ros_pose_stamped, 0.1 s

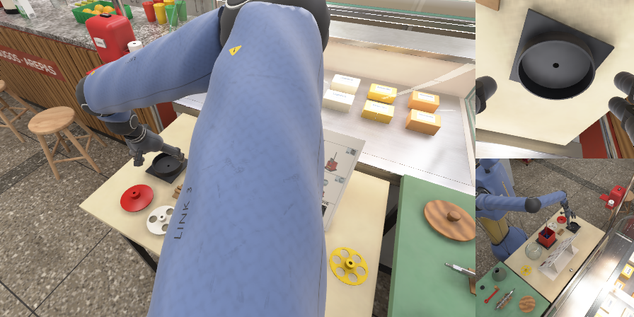R 827 174 93, 38 3 -92, -9 100 0, 126, tips 0 -75 177, 15 74 178, -15 74 178. Base. Camera 328 -245 709, 65 18 -74, 24 -97 -2
pose: {position: {x: 0.8265, y: 0.1742, z: 0.0928}, orientation: {x: -0.045, y: 0.979, z: 0.008, w: 0.196}}
gripper: {position: 0.1264}
thumb: {thumb_x: 0.0000, thumb_y: -0.0751, thumb_z: 0.1765}
index: {index_x: 0.0152, index_y: 0.0739, index_z: 0.1784}
middle: {middle_x: -0.0152, middle_y: 0.0738, middle_z: 0.1782}
base: {forward: 0.0000, left: 0.0000, turn_left: 0.000}

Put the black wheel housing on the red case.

pose: {position: {x: 0.8274, y: 0.1746, z: 0.0899}, orientation: {x: -0.047, y: 0.979, z: 0.009, w: 0.199}}
gripper: {position: 0.1268}
thumb: {thumb_x: 0.0000, thumb_y: -0.0755, thumb_z: 0.1764}
index: {index_x: 0.0152, index_y: 0.0743, index_z: 0.1783}
middle: {middle_x: -0.0152, middle_y: 0.0741, middle_z: 0.1781}
base: {forward: -0.0001, left: 0.0001, turn_left: 0.000}
